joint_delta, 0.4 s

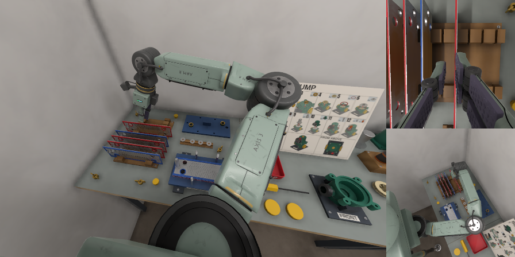R joints 29 109 -79 109 -64 74 -8, 610 300 135, -4 34 -94, 100 1 -4, 13. Torso joints 589. Base. Camera 234 13 518, 66 11 -74, 16 -99 0

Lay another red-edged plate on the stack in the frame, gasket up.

R489501486504469479512500 B500500500
